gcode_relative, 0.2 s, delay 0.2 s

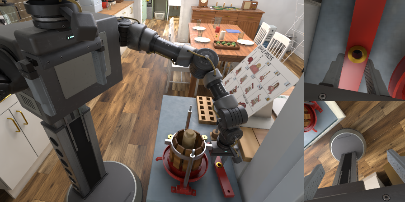R 342 -183 1316, 0 0 -100, 0 -100 0, 110. L 617 237 791, 0 0 -100, -84 -54 0, 36. Base. Camera 607 -345 1502, -42 68 -60, 85 53 1

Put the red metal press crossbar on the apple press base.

T2 G91 G1 X-4.4 Y-2.9 Z54.2 A0.0 B0.0 C0.0 S0.0
